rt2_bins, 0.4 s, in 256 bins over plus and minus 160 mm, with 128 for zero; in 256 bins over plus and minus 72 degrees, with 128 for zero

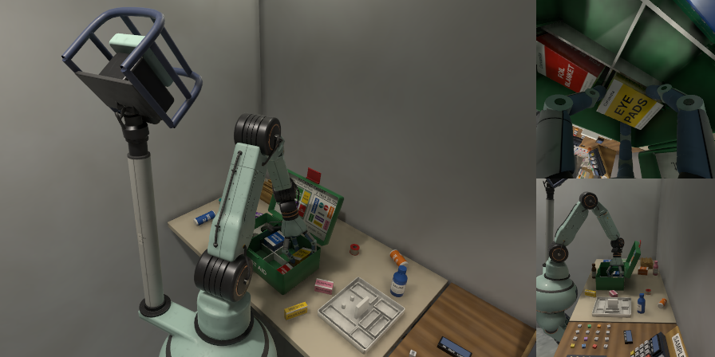R 342 -67 68, -14 -34 -93, 94 -35 -2, 64, tips 0 -39 146, 35 21 146, -35 20 147. Base. Camera -546 -413 962, 76 40 -51, 46 -89 -1

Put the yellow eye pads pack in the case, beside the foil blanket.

0 128 128 128 128 128 128 127 128 123 128 133 130 128 123 130 128 128 128 128
